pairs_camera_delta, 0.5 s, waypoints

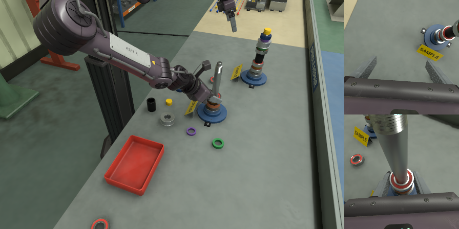R 161 -70 863, 71 22 67, 41 65 -64, 50. L 280 -429 1063, 36 65 67, 2 71 -70, 110. Base. Camera 1477, -1 -70 -71

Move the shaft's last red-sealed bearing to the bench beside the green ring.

R: position x=+1 y=-20 z=-18 rotation rx=+0.0 ry=+0.0 rz=+0.0 grip=-10 | L: position x=+0 y=+0 z=+0 rotation rx=+0.0 ry=-0.1 rz=+0.1 | base forward=+0 left=+0 turn_left=+0.0
